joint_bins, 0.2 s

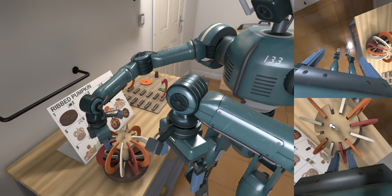R joints 76 27 -84 57 -97 90 31, 566 -216 150, -13 0 -99, 0 100 0, 24. L joints 91 29 -78 93 -89 102 -116, 477 109 327, 0 0 -100, 0 -100 0, 110. Torso joints 470. Base. Camera 686 334 719, -41 -73 -54, -87 49 -1

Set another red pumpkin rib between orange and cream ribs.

135 131 130 133 131 136 131 55 128 128 128 128 128 128 128 255 128 128 128 128
